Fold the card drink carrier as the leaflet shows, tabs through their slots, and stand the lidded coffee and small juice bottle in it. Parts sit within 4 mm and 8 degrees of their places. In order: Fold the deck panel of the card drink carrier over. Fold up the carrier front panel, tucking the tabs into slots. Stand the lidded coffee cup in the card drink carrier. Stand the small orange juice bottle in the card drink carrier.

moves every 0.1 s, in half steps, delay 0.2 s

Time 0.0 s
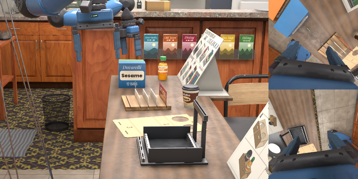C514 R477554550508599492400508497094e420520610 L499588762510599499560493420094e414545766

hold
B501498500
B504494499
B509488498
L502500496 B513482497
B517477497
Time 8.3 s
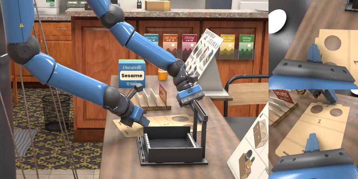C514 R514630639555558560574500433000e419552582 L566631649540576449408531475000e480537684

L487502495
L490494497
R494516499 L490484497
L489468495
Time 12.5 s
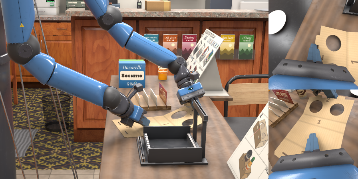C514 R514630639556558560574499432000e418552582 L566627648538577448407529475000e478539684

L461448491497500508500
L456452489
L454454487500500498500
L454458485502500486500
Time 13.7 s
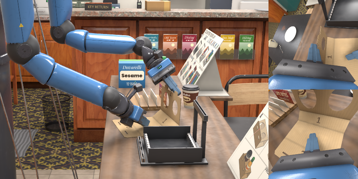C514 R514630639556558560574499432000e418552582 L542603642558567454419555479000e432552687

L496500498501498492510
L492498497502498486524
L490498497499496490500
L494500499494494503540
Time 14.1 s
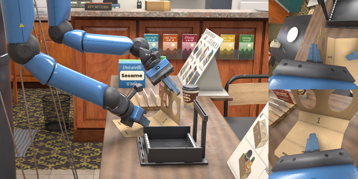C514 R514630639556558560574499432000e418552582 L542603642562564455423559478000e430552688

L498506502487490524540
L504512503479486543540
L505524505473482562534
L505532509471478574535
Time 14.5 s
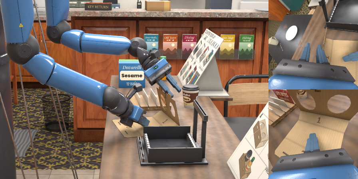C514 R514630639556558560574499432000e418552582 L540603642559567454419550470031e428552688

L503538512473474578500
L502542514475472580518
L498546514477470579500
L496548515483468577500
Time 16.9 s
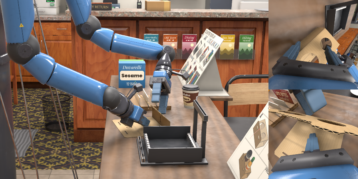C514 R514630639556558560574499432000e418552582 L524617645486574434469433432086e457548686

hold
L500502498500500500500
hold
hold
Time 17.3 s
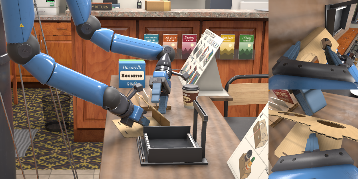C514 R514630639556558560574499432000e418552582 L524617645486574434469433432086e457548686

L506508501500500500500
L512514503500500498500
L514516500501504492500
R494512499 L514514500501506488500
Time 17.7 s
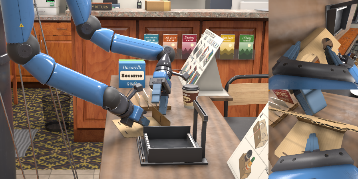C514 R514630639556558560574499432000e418552582 L525618645487574434469434432086e457548686

R483502496 L510510501502504484500
R469492494498498502500 L506508499504502479500
R449488494494484503500 L498508498506504479500
R427490495488468503500 L492508497506504479500
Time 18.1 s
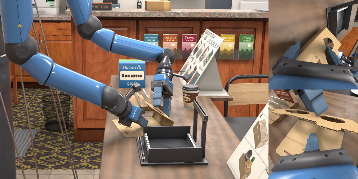C514 R512630638555559560574499433000e417552581 L527621645492576436460439432086e458548686

R417492498486460504500 L487510495504502479500
R418492504486460504500 L487512495504500481500
R425494509486460504500 L490512497506500483500
R435496514486460504500 L492510499504500483500
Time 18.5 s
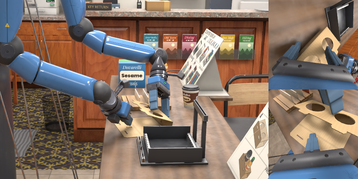C514 R496628637539565566588496452000e407552578 L525622644503579438450448431086e450550686

R450498516487460506500 L492508499504498483500
R461498515487460506500 L492506499505498487500
R475500513486458504500 L494504499501498492500
R483504510488458503500 L494504499
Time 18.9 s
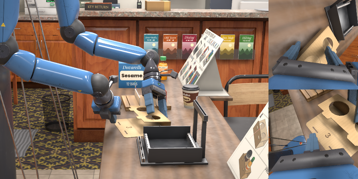C514 R483627640517573566598495481000e403552577 L523624644513580442444457429086e441552686

R493508507489460505500 L496504500502500498500
R498510504486464504500
R502506502492478503500 L500502500500500500500
R500502500498492502500
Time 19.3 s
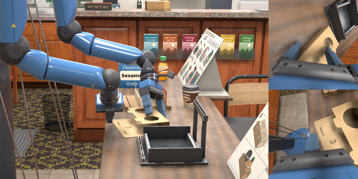C514 R480628642495579561599498512000e411552579 L522625644516580442443459428086e438552687

hold
hold
hold
L500500500
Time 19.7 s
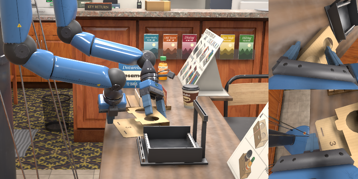C514 R480629642490580559598499518000e416552581 L522625644516580442444459428086e438552687

hold
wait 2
L498500500
hold
hold
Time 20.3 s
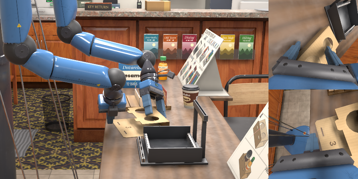C514 R480629642490580559598499518000e416552581 L522625644516580442444459428086e438552687

L500500500
hold
R500504500498494500500 L498500500500498502500
R502512500494486501500 L498502502498492504500
R504514502494484501500 L498504502500492500500
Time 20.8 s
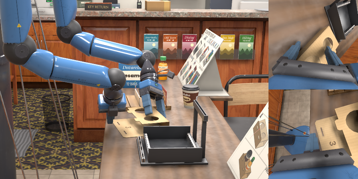C514 R480629642490581558598499519000e416552581 L522625644516580442444459428086e438552687

R506510503 L502504502504496485500
R508504501 L506506501507500473500
R508502501 L506506501508500469500
R506500501 L506504503510500467500
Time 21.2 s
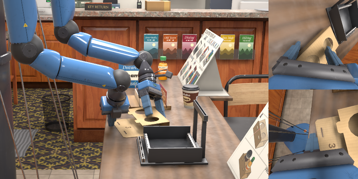C514 R481631642485582555596500527000e421552583 L522626644523580444445463425086e435552687

L508504503510500467500
R504502502 L508506503507500473500
R508502503 L504510502504500481500
R508498503 L502510502503500490500
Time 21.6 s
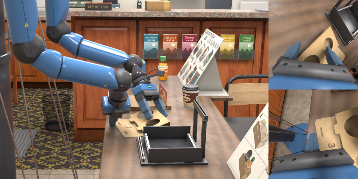C514 R482631642485582555596500527000e422552583 L524626644540576449438481424086e427552688

R506492503
R504482502
R508476501
R510474501
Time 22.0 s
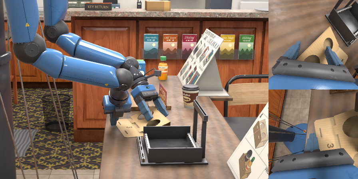C514 R483630643485582555596500527000e423552584 L524627645546573449437487424086e425552688

R512474503
R504484502
R490500497
R479516494
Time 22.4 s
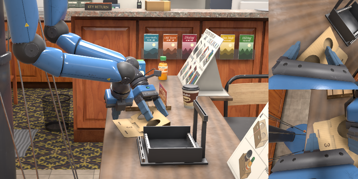C514 R484624643485582555596500527000e422552584 L524627645546573449437487424086e425552688

R481528494
R490530497
R502524500
R510514503
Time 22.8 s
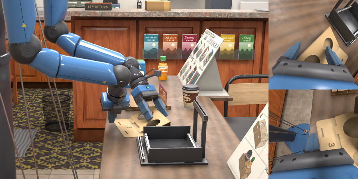C514 R481628642485582555596500527000e420552583 L524627645546573449437487424086e425552688

R515506504
R515496504501500492500
R512484503506500479500
R508478501509500471500
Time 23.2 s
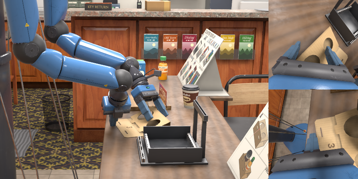C514 R483631643486582555596499527000e422552584 L524627645546573449437487424086e425552688

R508478501508500469500
R510480503510500467500
R515482504510500465500
R517484504510500465500
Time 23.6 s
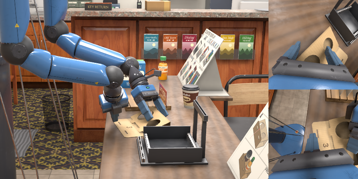C514 R484627643501581559594480527000e414552580 L524627645546573449437487424086e425552688

R517486504510500465500
R517488504510500465500 L500508500504500502500
R515492504510500467500 L500504500502500504500
R515496504510500467500 L496500500501500510500
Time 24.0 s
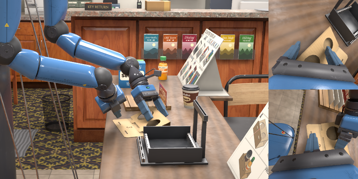C514 R488623644524571566583450524000e406552577 L524627645546573449437487424086e425552688

R515498504508500467500 L492498499496500521500
R510502503505500475500 L490496497493500529500
R506502501 L492496497494500531500
R506500501502500498500 L494496497494498531500
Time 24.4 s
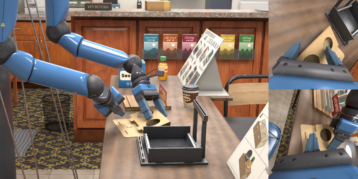C514 R491622645540559570568430520000e402551575 L523626644537576447439478424086e427552688

L496494498492498531500
R502502500 L498496498493498527500
R502502500 L500498498496496517500
L502498500499496508500
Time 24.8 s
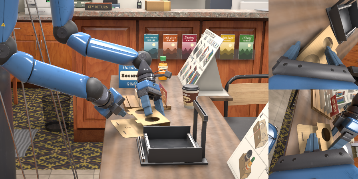C514 R492622645541557571566428519000e403551575 L522625644520580443447460425086e434552687

hold
hold
hold
hold
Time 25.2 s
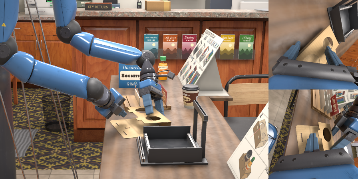C514 R492623645541557571566428519000e403551576 L522625644516580442451456425086e437552687

R497500494496496515500
R493502489491494529500
R491506489490496535500
R487512493488498536500
R485514496488498536500
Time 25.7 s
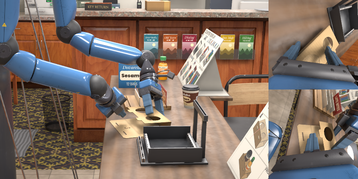C514 R491623644533563570573436523000e404552577 L522625644516580442451456425086e437552687

R487516495490500535500
R489518495490500535500
R490518497488500536500
R494516499488500534500
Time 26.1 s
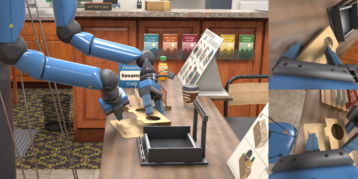C514 R488626642514575565587460528000e410552579 L522625644516580442451456425086e437552687

R496516498490500533500
R498516498490500531500 L498502500501504492500
R500514500491500525500 L498504500504506483500
R500506500496500515500 L500506500507504475500
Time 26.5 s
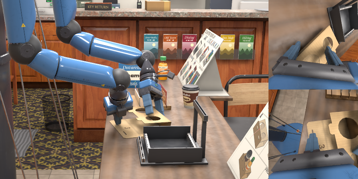C514 R487630642493581558595487530000e421552583 L522625644516580442451456425086e437552687

R500506500 L502506502508502469500
L504506502510500465500
L506504501510500465500
L506508501507500471500
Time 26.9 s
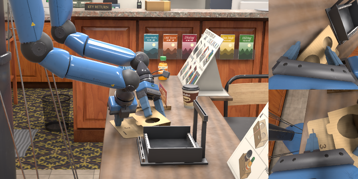C514 R487631642483582555595500530000e428551585 L522626644528579445442469425086e431552687

L504510502506500479500
R498498500 L502508502505500489500
R496490498
R485486496 L500508500502500500500
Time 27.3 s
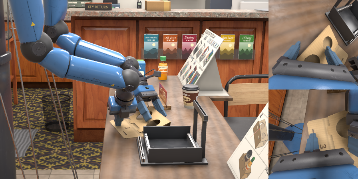C514 R487631642483582555595500530000e428551585 L523627644545574450437487423086e425552689

R471488491
R465496490
R469504492
R483512494
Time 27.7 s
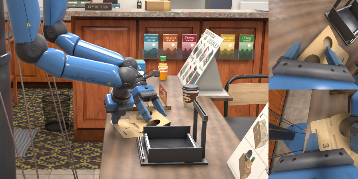C514 R484629641483582554595500530000e423552583 L523627644546573450437488424086e424552689

R496516497
R504512502
R510508503
R512504503
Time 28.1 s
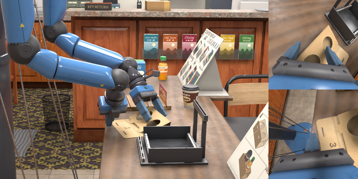C514 R478631639483582555595500530000e419552582 L523627644547573450437488424086e424552689

R515504504
R519504504
R519504506500500498500
hold
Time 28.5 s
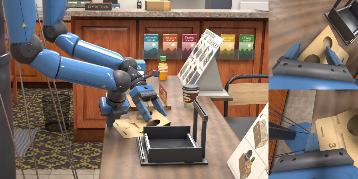C514 R479631640482582555595500530000e421552583 L523627644547573450437488423085e424552689

R513504505
hold
hold
R511502505
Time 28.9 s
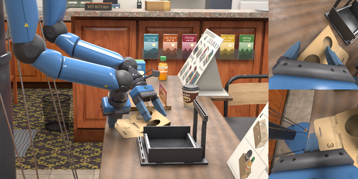C514 R481631640482582554595501531000e422552583 L523627644547573450437488423086e424552689

R513502507500498498500
R513500507
R513496505
R508490503
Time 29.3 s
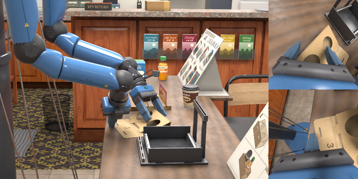C514 R481631640481582554595501532000e423552584 L523627644547573450437488423085e424552689

R508484503
R508478503
R510476503
R515474504
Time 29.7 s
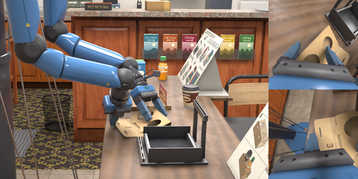C514 R482630641481582554595501532000e423552584 L524627644547573450437488423086e424552689

R515474504
R502486500
R485504496
R479522492
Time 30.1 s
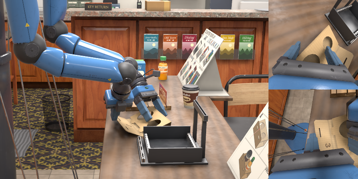C514 R484625641482582554595501532000e423552584 L524627644547573450437488423086e424552689

R481530494
R489524495
R498516498
hold
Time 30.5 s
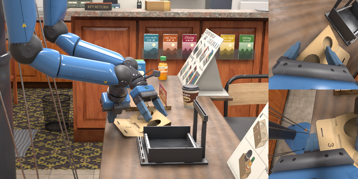C514 R480628640482582554595500532000e420552583 L524627644547573450437488423086e424552689

hold
R500500500
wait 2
R506504503500502502500
R513506507502504502500
